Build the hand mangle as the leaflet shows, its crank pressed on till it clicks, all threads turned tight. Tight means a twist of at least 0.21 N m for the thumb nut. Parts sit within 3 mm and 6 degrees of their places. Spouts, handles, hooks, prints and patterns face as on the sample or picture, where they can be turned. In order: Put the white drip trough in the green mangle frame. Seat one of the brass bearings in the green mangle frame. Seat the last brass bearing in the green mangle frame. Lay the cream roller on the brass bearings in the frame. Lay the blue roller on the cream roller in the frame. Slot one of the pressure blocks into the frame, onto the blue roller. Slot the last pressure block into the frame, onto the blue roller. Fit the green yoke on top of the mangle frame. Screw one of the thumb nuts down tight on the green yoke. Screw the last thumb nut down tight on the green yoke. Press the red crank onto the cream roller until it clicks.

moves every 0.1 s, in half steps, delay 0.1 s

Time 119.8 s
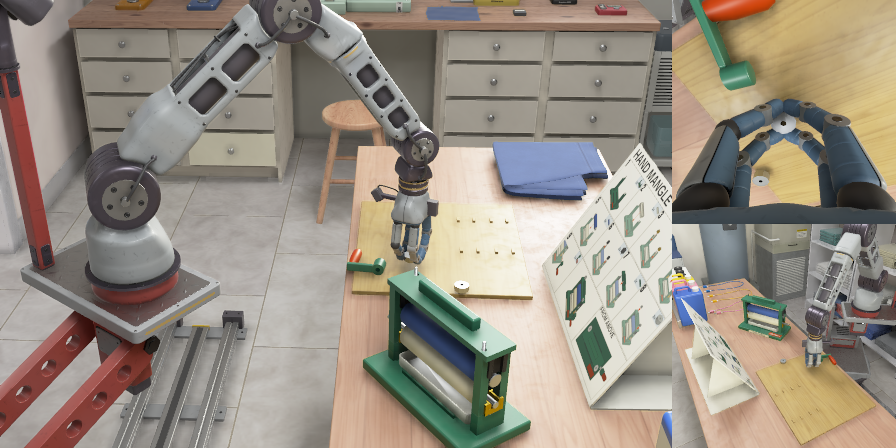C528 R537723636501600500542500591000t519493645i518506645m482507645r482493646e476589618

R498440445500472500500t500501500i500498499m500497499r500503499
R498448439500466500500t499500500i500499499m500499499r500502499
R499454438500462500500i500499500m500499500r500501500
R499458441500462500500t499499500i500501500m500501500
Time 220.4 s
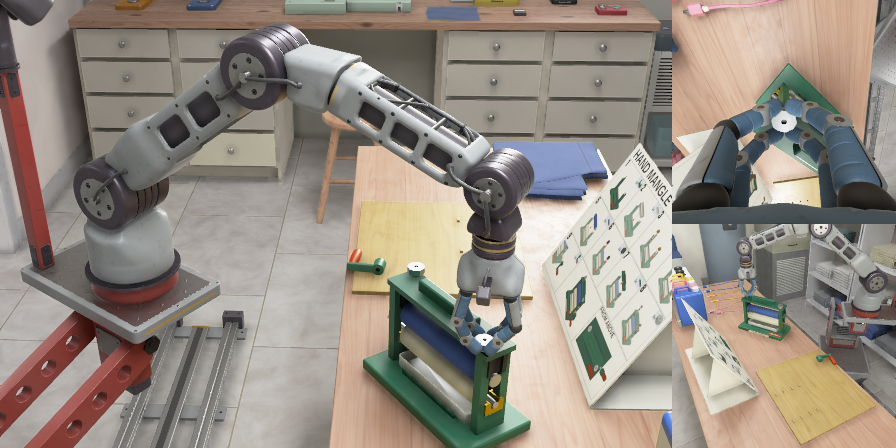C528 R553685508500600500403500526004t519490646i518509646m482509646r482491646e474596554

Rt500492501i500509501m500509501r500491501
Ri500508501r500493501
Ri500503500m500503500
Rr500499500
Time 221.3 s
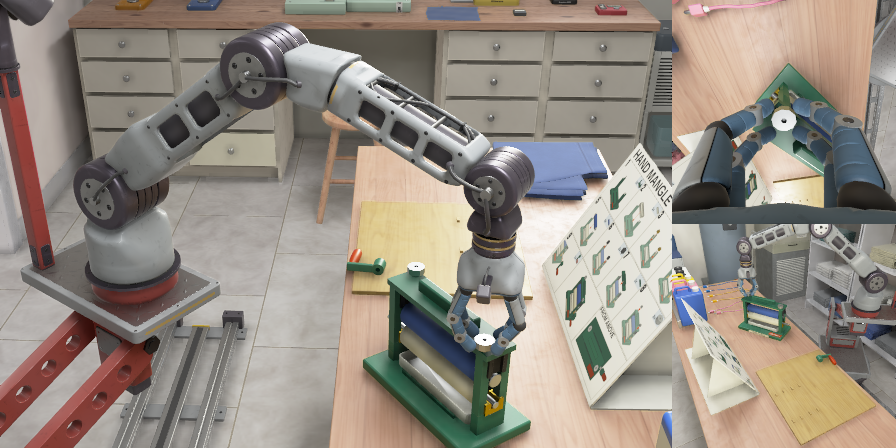C528 R553684508500600500402500519020t519482647i518518647m482518647r482482647e474596554

R500498500500402500500
R500500500500392500500
R500500500501390499500
R500500500501390499500
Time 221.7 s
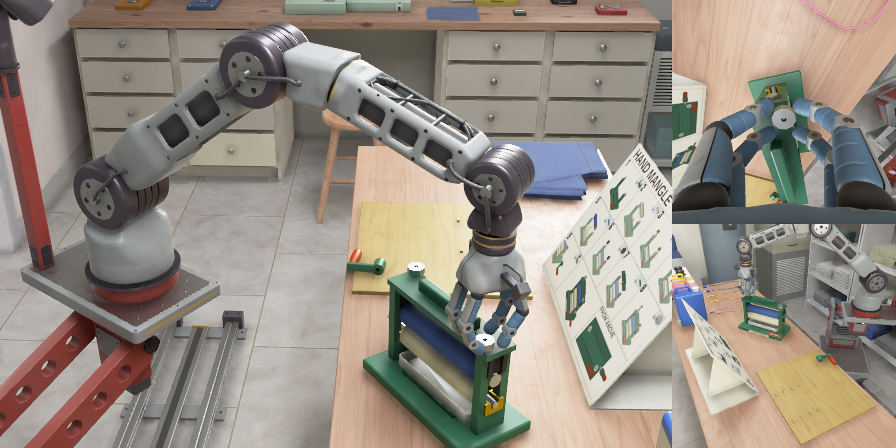C528 R553684508500600500417500445020t519482647i518518647m482518647r482482647e474596554

R500500500500390500500
R500500500500388500500
R500500500500388500500
R500500500500390500500
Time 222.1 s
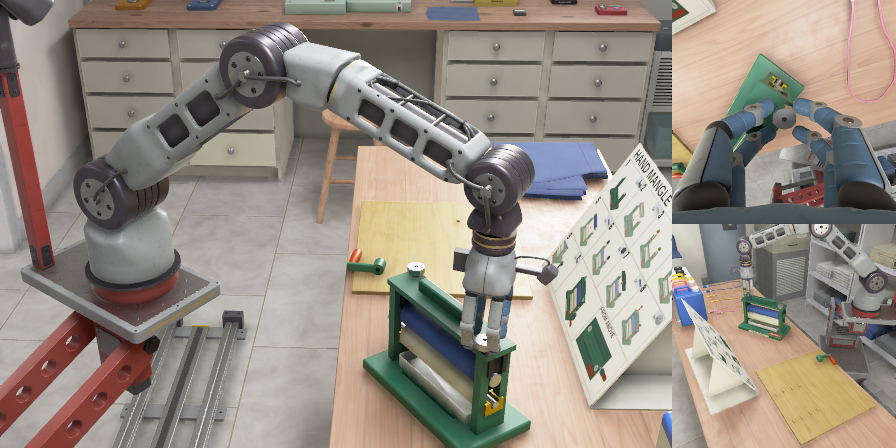C528 R553684508500600500485500401020t519482647i518518647m482518647r482482647e474596554

R500500500500390500500
R500500500500390500500
R500500500501390499500
R500500500500390500500
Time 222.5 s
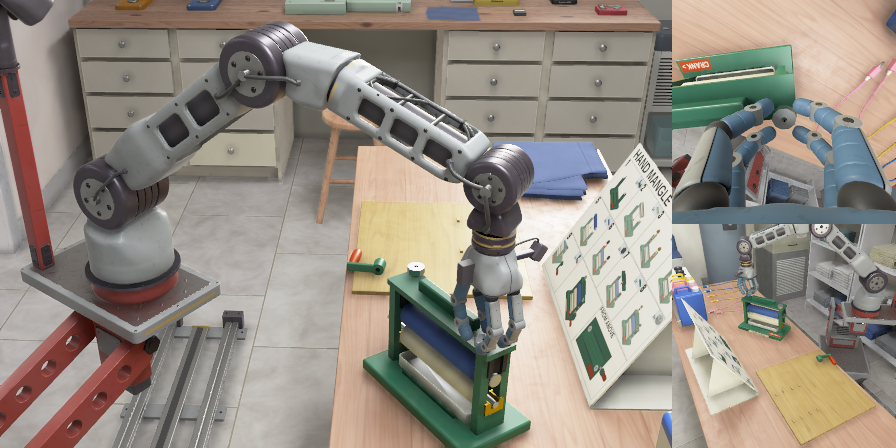C528 R553684508501600500570499429020t519482647i518518647m482518647r482482647e474595555

R500500500500390500500
R501500501500390500500
R500500500500390500500
R500500500500388500500
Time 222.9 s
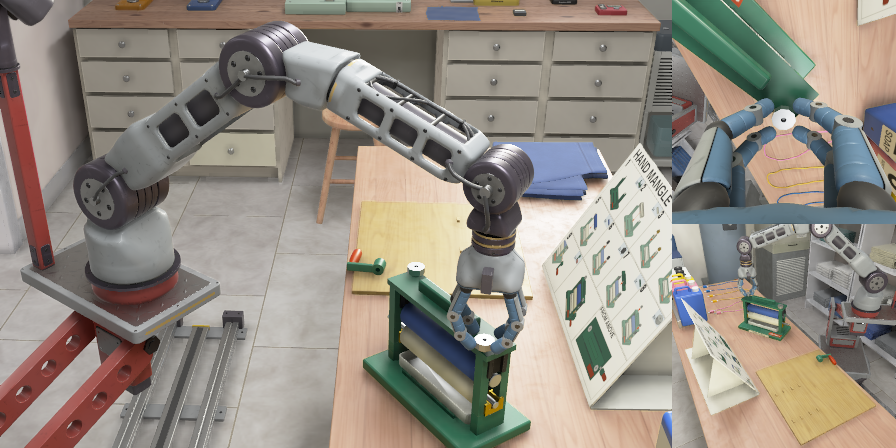C528 R553684508501600500600499503020t519482647i518518647m482518647r482482647e474595555

R500500500500388500500
R500500500500390500500
R500500500500390500500
R500500500500390500500
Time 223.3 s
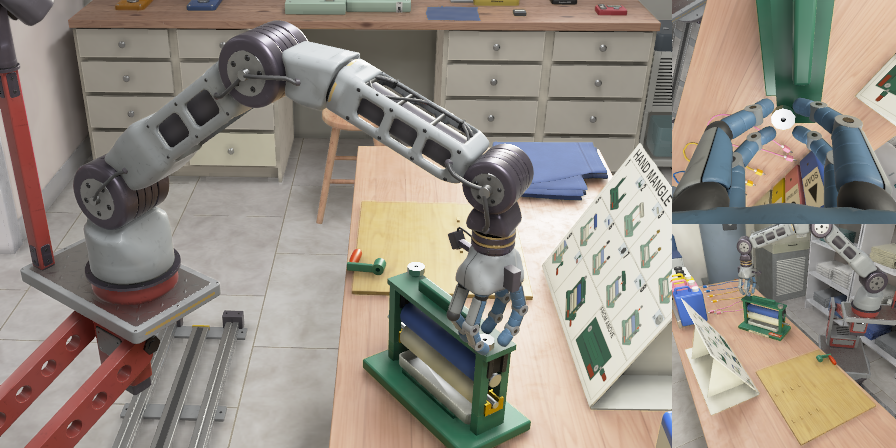C528 R553684508501600500572499569020t519482647i518518647m482518647r482482647e474595555

R500500500500390500500
R500500500500390500500
R500500500499390501500
R500500500499390501500
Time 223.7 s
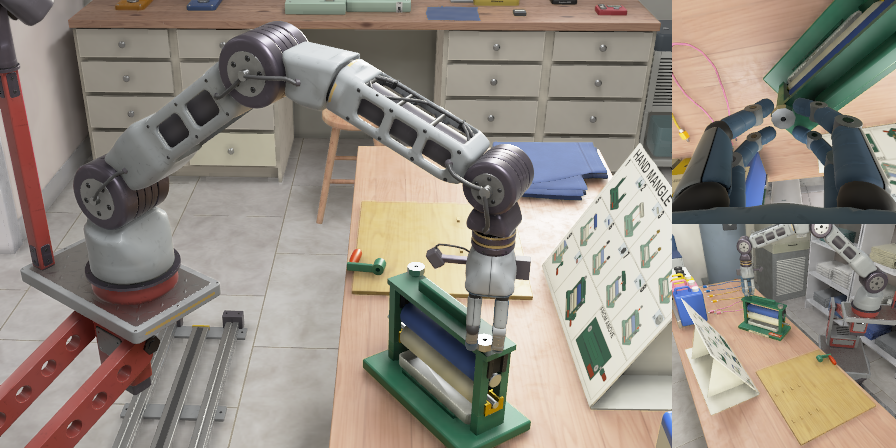C528 R553684508501600500499500600020t519482647i518518647m482518647r482482647e474595555

R500500500500388500500
R500500500500388500500
R500500500500414500500
R500500500500460500500
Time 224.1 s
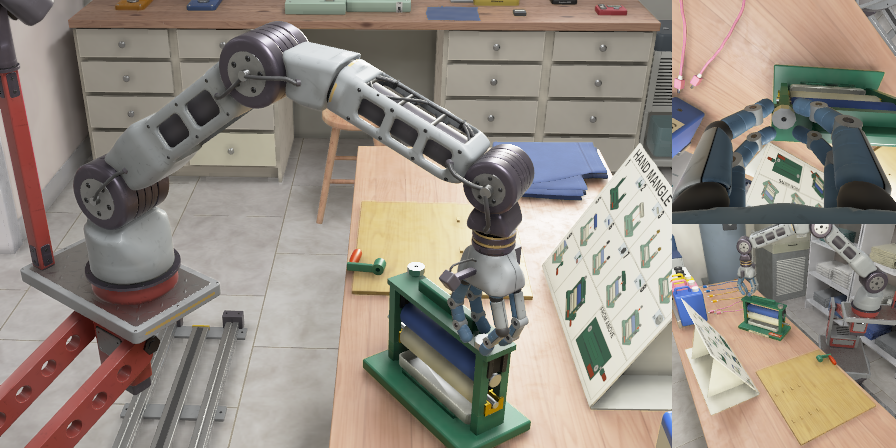C528 R553684508500600500430501571020t519482647i518518647m482518647r482482647e474595555

R500500500500490500500
hold
hold
R499504499t500504500i500497500m500496500r500504500
R499508499t500506500i500495500m500494500r500505500
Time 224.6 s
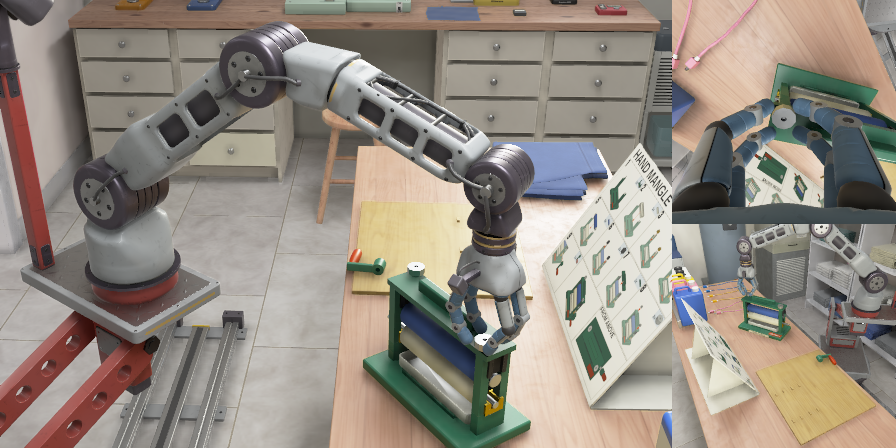C528 R553684508500600500426501568020t519482647i518518647m482518647r482482647e474596555

R500508500i500495500r500505500
R500506500t500505500i500495500m500495500r500505500
Rt500504498i500494498m500493497r500506498
R500500500500508500500t500512495i500483493m500482492r500517493
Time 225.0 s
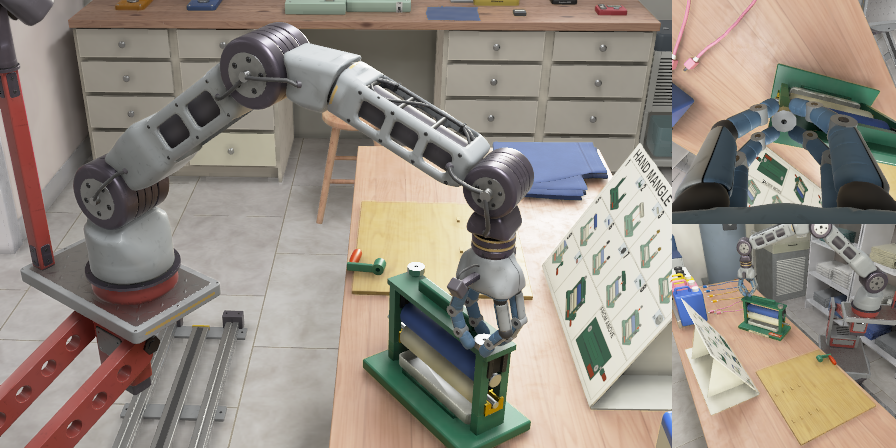C528 R553685508500600500427501568008t519488647i518512647m482512647r482488647e474596554

R500500500500546500500t500515492i500480489m500478488r500521489
R500500500500586500500t499512494i500484492m500481491r500517491
R500498500500606500500t499506498i500491496m500490496r500510495
R500496500500610500500t499503499i500493497m500493497r500508496
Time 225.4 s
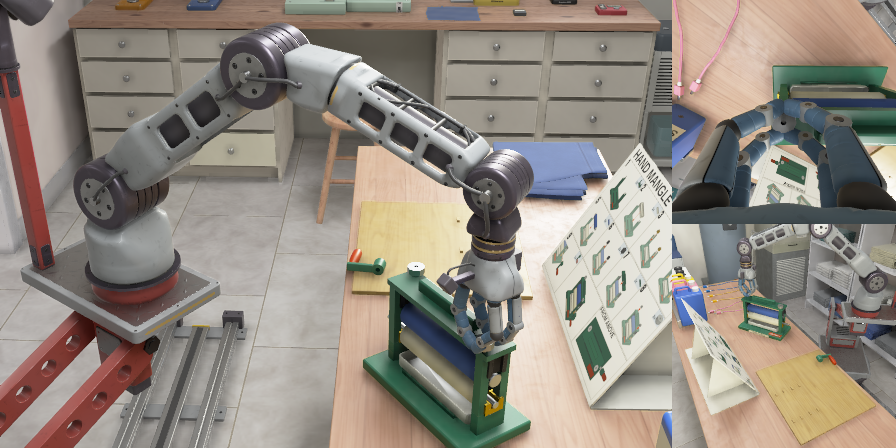C528 R553686508500600500462500592000t519495643i518505644m482504644r482494644e474596554

R500498500500612500500m500492497r500508497
R500498500500612500500t499503499i500494498m500493497r500507497
R500498500500610500500t499501500i500496499m500496499r500505499
R500498500500610500500t499500500i500498499m500498499r500503499
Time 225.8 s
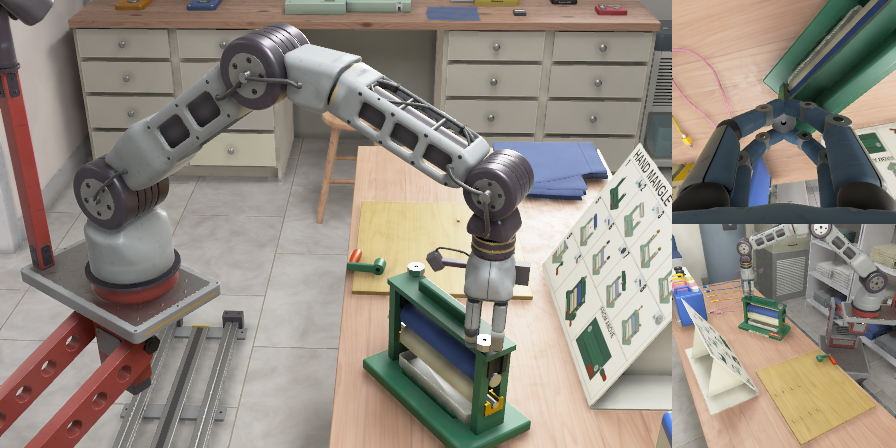C528 R553686508501600500543500590000t519495644i518506644m482505644r482493645e474596554

R499498499500610500500t499499501i500499500m500499500r500502500
R499500499500610500500t499498501i500501500m500501500r500501500
R500500500500610500500r500500499
R500500500500610500500t499498501i500501501m500501501r500499500
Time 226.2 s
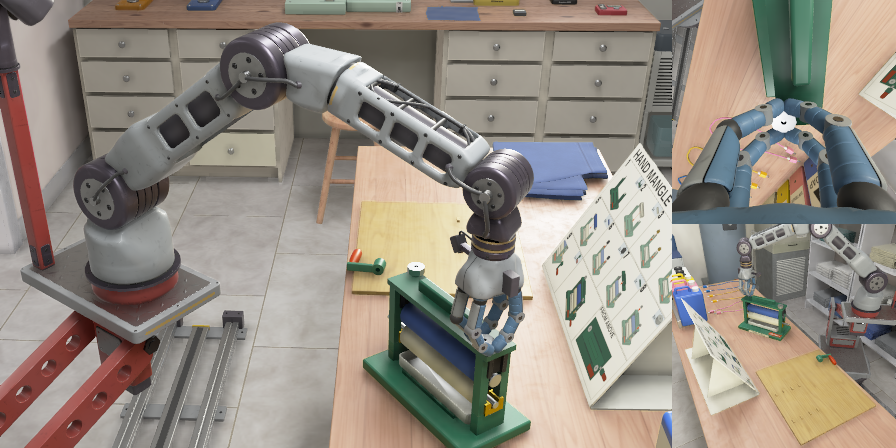C528 R553686508501600500595499530000t519494645i518507645m482507645r482493646e474596554

R499500501500612500500
R499500501500612500500t500498501i500502501m500501501
R500500500500610500500m500501500r500499500
R500500500500610500500t500498500
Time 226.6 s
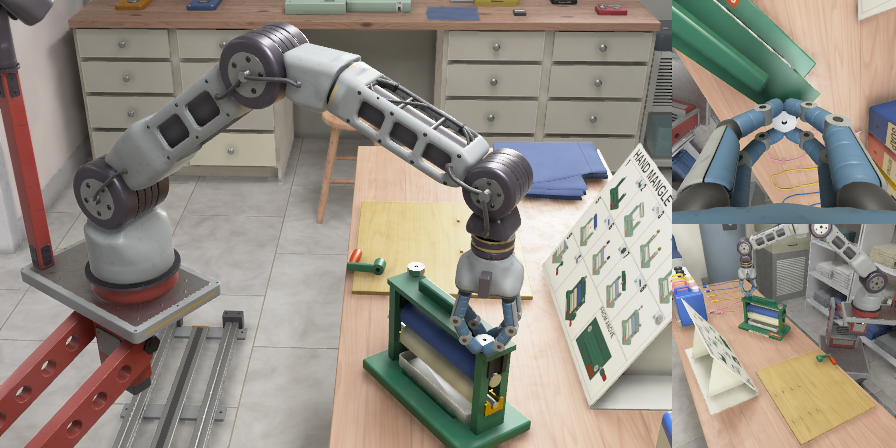C528 R553686508501600500586499449000t519492646i518508646m482508646r482492646e474596554

R500500500500610500500
R500500500500610500500
R500502500500610500500
R500500500500610500500
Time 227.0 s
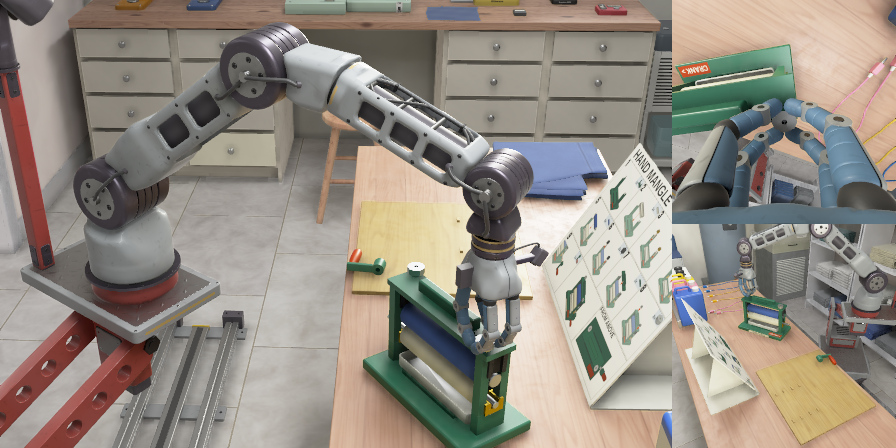C528 R553686508501600500511500401001t519491646i518508646m482508646r482492645e474596554

R500500500500612500500t500501500i500499500m500499500r500501500
R500500500500612500500m500498500r500502500
R500500500500610500500i500498499m500498499
R500500500500610500500i500499500r500501500
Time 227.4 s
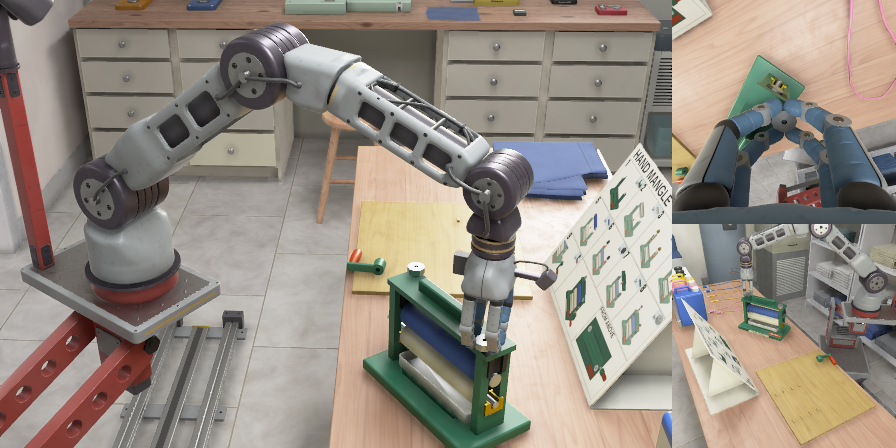C528 R553686508501600500442500418001t519491646i518508646m482508646r482492646e474596554

R500502500500610500500i500500499m500500499
R500500500500610500500i500501500r500499500
R500500500500610500500m500501500
R500500500500604500500t499500500
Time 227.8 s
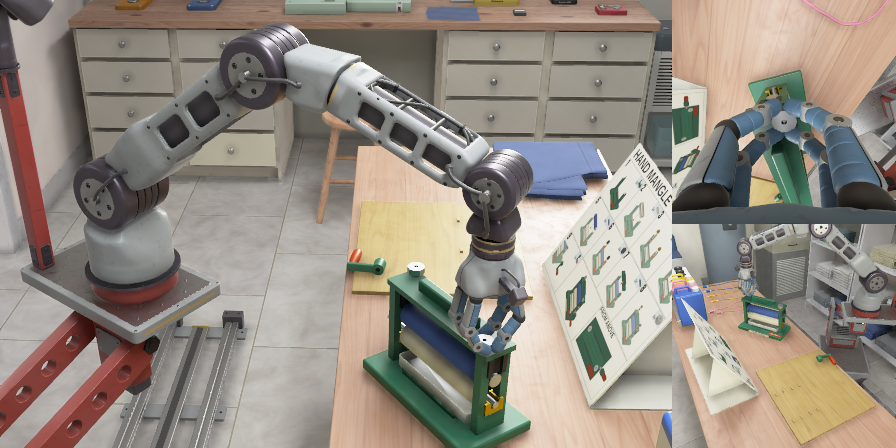C528 R553686508501600500400501497001t519491646i518508645m482508645r482492646e474596554

R500500500499566501500
Ri500501501
Rm500501501
hold
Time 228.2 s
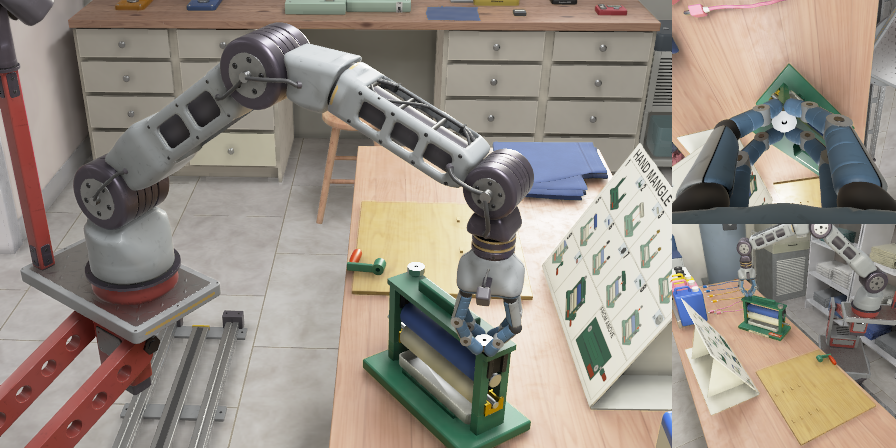C528 R553686508500600499403501526002t518491646i518508646m482509646r482492646e474596554

Rt500499500i500501500
Rt500497500i500503500m500502500r500497500
Rt500494501i500507501m500506501r500493501
Rt500492501i500509501m500509501r500491501
Ri500508501m500508501r500492501
Rm500505500r500496500
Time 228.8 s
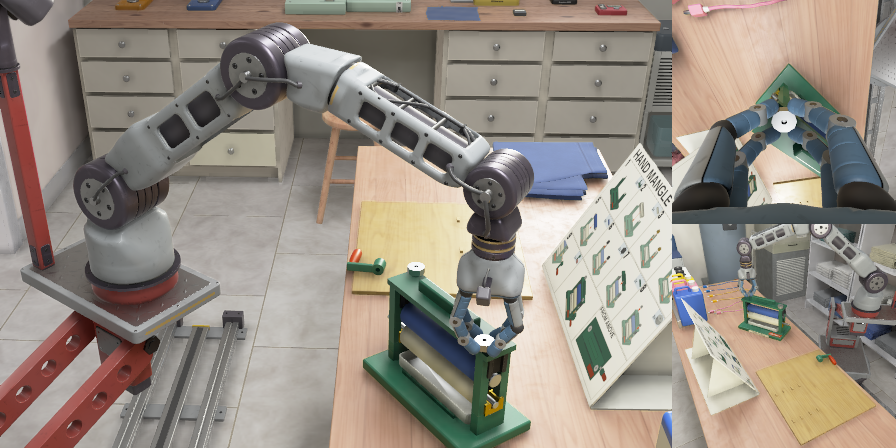C528 R553686508500600499403500526015t518484647i518515647m482515647r482485646e474596554

Ri500502500m500502500
hold
hold
R500494500501502499500
R500488500501494499500
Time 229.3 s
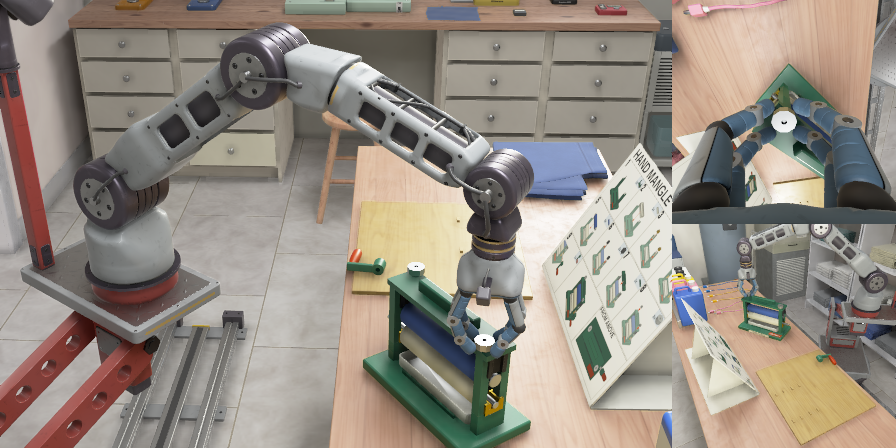C528 R553685508501600500403501526020t518482647i518518647m482518647r482482646e474596554

R500490500500454500500
R500496500500414500500
R500500500500394500500
R500500500500390500500
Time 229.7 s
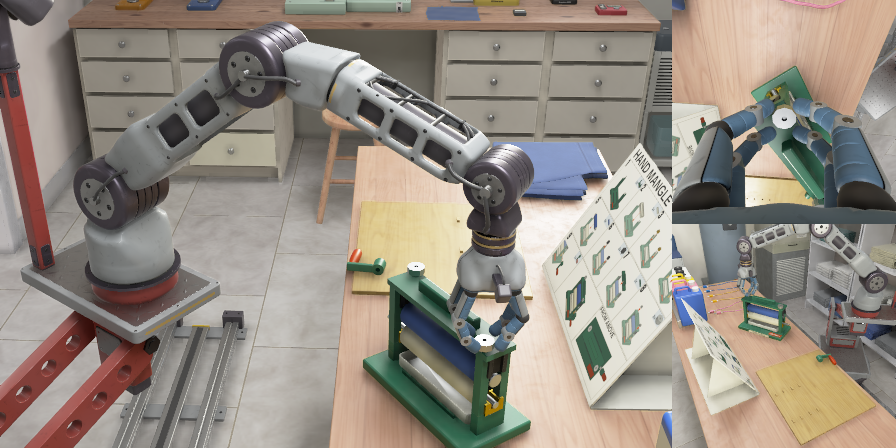C528 R553684508501600500407501463020t518482647i518518647m482518647r482482646e474595554

R500500500500390500500
R500500500500390500500
R500500500500390500500
R500500500500388500500
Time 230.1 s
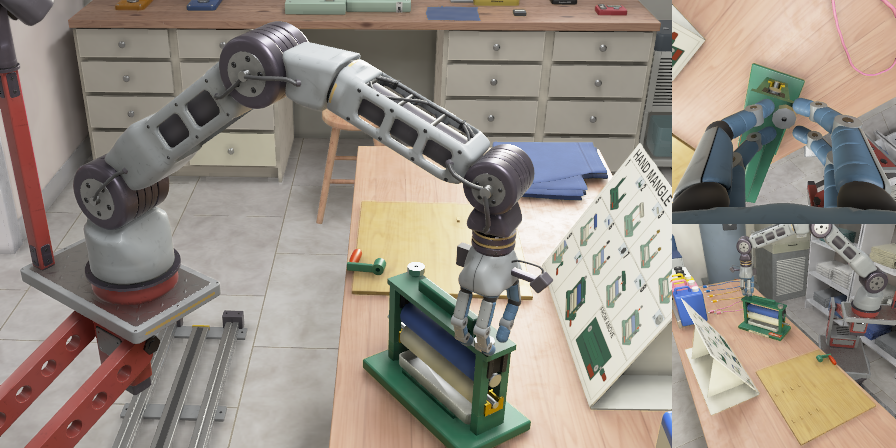C528 R553684508500600500454500411020t518482647i518518647m482518647r482482646e474596554

R500500500500388500500
R500500500500390500500
R500500500500390500500
R500500500500390500500
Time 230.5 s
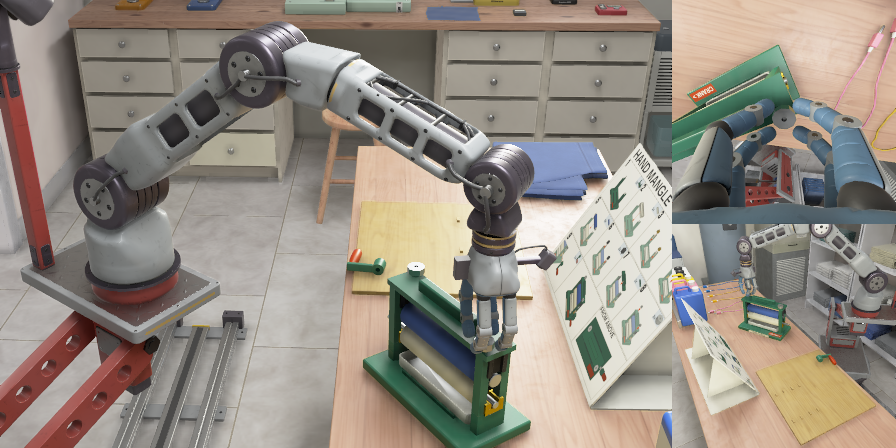C528 R553684508500600499545499411020t518482647i518518647m482518647r482482646e474595555

R500500500500390500500
R500500500500390500500
R500500500501390501500
R500500500501390501500
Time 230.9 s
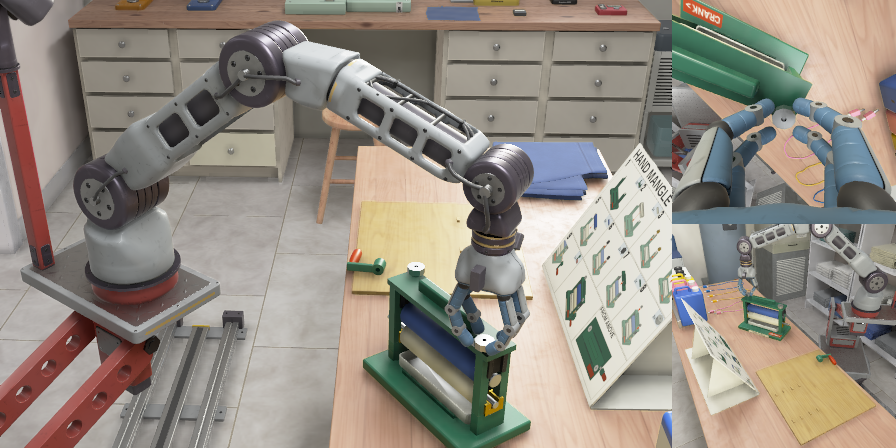C528 R553684508500600500596500472020t518482647i518518647m482518647r482482646e474595555

R500500500500388500500
R500500500501388499500
R500500500500390500500
R500500500500390500500
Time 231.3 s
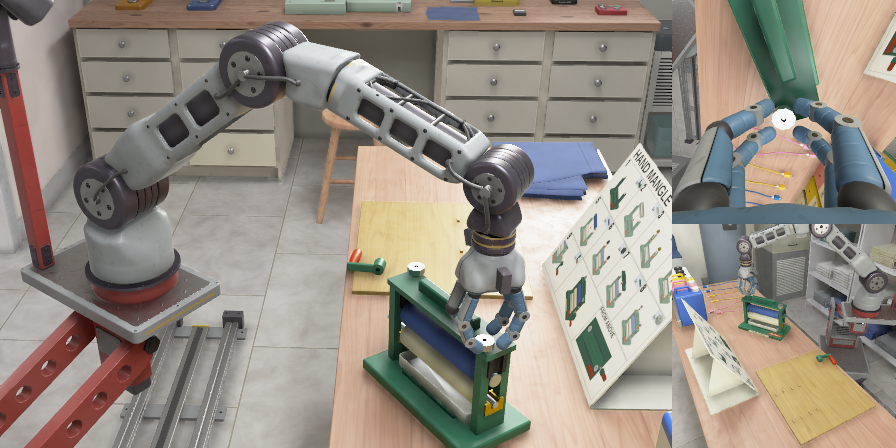C528 R553684508501600500590500543020t518482647i518518647m482518647r482482646e474595554

R500500500500390500500
R500500500500390500500
R500500500500390500500
R500500500500390500500
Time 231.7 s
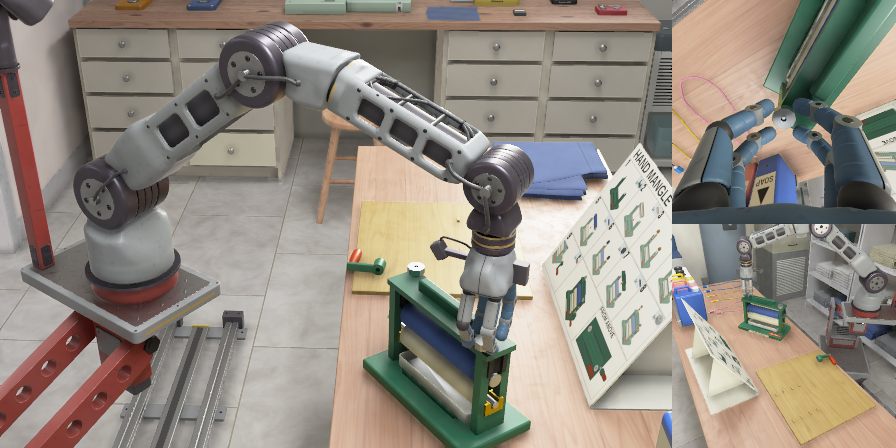C528 R553684508501600500529500596020t518482647i518518647m482518647r482482646e474595555

R500500500500390500500
R500500500500390500500
R500500500500388500500
R500500500500396500500
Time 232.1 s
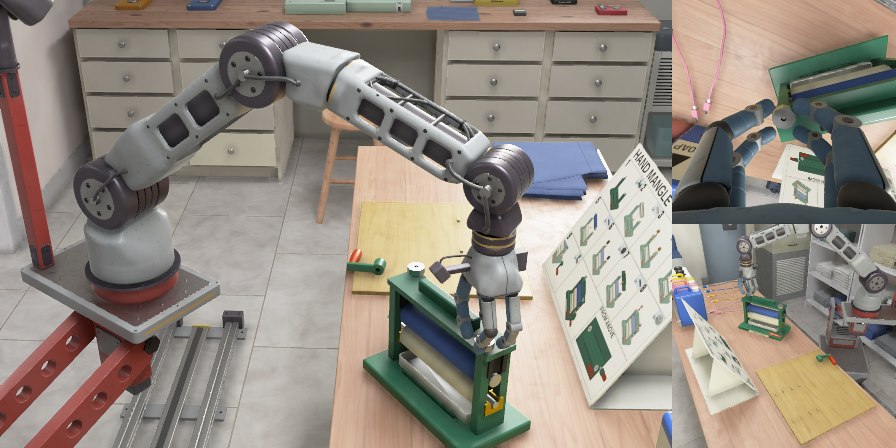C528 R553684508500600500441500580020t518482647i518518647m482518647r482482646e474595554

R500500500500436500500
R500500500500478500500
R500500500500496500500
hold
